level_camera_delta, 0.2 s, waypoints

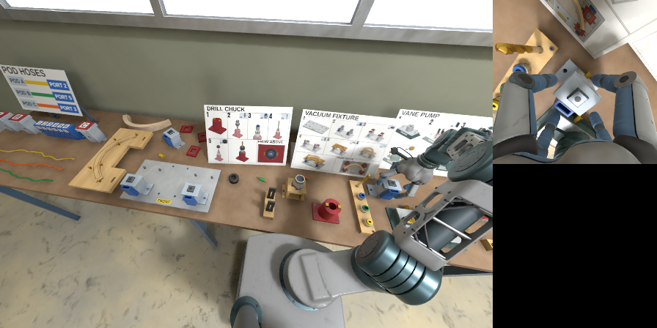R 648 636 354, 0 100 0, 98 0 -19, 90, tips 0 -54 157, 54 0 157, 0 54 158, -54 0 157. Base. Head 10 54. Camera 1549, 0 81 59, 100 0 0

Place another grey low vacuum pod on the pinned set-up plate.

R500513500500500500501t500500500i500500500m500500500r500500500 B500500500
